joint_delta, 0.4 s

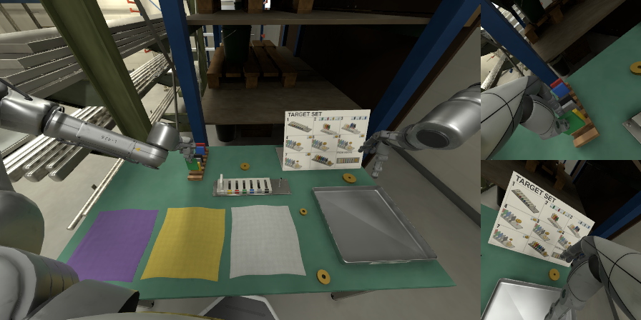R joints 68 86 -62 111 -111 66 -124, 594 -344 253, 0 0 -100, 99 -14 0, 104, tips 9 -10 133, 25 112 135, 7 113 135, -11 113 131. L joints 92 77 -124 124 30 -48 108, 611 326 133, 0 0 -100, -99 -17 0, 0, tips 17 -41 134, 17 -61 135, 7 -48 68, -11 -46 60. Torso joints 733. Base. Head 10 44. Camera 137 14 636, 71 13 -70, 18 -98 0

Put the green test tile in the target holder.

R500499500499500500500500 L561514491527547531412500t502483494i503516494m500501500r500501501 B500500500 E500501
